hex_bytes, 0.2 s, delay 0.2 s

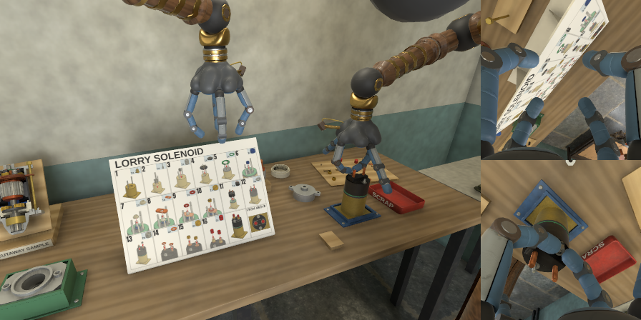R 348 427 782, 0 100 0, 94 0 33, 8, tips 0 -14 162, 143 0 160, 1 14 163, -143 0 160. L -63 249 713, 0 100 0, 99 0 16, 83, tips 0 51 179, 52 0 179, 0 -51 178, -52 0 179. Base. Camera 569, -1 43 90, 100 3 0

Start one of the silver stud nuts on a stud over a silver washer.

8028068028007FD8E8FFF80079D83E8698007A781188B8787A98007B27FE7FC80180080080092D800800800800800800800800800800800800800800800
